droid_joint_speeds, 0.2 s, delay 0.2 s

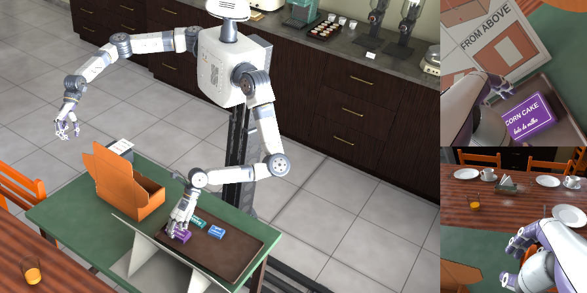R joints 82 34 -90 65 100 -37 26, 731 -119 263, -7 53 -85, 99 14 0, 26, tips 15 26 125, 24 67 125, 6 67 125, -10 40 66, -21 39 60. L joints 5 44 -19 102 15 -65 52, 513 375 49, 0 -1 -100, -92 -40 0, 80, tips 15 0 124, 24 -94 126, 6 -94 126, -10 -40 66, -21 -40 59. Torso joints 805. Base. Camera 1167 1436 1445, -48 -62 -62, -82 57 7

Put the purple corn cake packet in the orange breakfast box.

[0.00, 0.00, 0.00, 0.00, 0.01, 0.00, -0.01, 0.73, 0.000, 0.000, 0.000, 0.000, 0.000, 0.000, 0.000, 0.000, 0.000, 0.000, 0.000, 0.000, 0.000, 0.000, 0.000, 0.00, -0.07, -0.05, -0.16, -0.07, 0.14, -0.03, 0.38, 0.000, -0.054, 0.000, 0.000, 0.057, 0.000, 0.000, 0.059, 0.000, 0.000, 0.000, 0.000, 0.000, 0.000, 0.000, 0.000, 0.000, 0.000, 0.00]
